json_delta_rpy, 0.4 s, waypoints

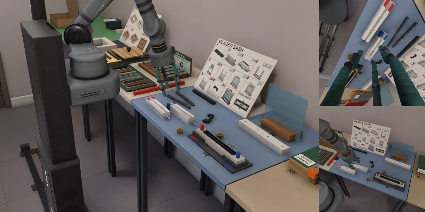R 427 20 150, 26 -2 -96, 22 98 4, 61. Base. Camera -295 -1159 769, 44 77 -45, 87 -49 1

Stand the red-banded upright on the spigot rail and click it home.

{"arm": {"position": {"x": -18.4, "y": 69.6, "z": -29.2}, "rotation": {"roll": -4.0, "pitch": 3.0, "yaw": 31.0}}, "base": {"forward": 0.0, "left": -0.2, "turn_left": 0.0}}
